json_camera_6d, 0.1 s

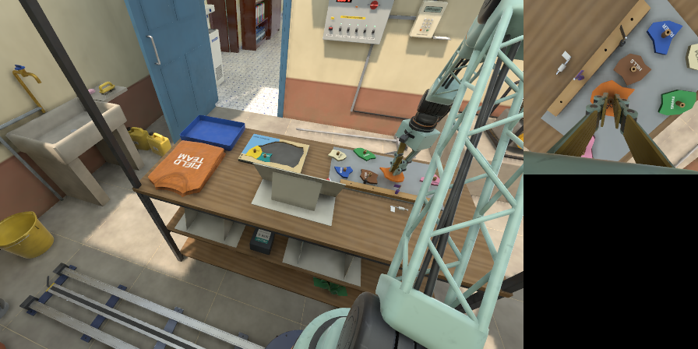R 634 -24 1061, 1 70 71, -29 -68 67, 14. Base. Camera 826, 0 -70 -71
{"arm": {"position": [0.634, -0.024, 1.061], "rotation": [-0.958, 0.212, -0.194, -0.287, -0.682, 0.673], "gripper": 0.014}, "base": [0.000, 0.000, 0.000]}

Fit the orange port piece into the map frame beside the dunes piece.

{"arm": {"position": [0.582, -0.046, 1.069], "rotation": [-0.947, 0.229, -0.224, -0.320, -0.676, 0.663], "gripper": 0.000}, "base": [0.000, 0.000, 0.000]}
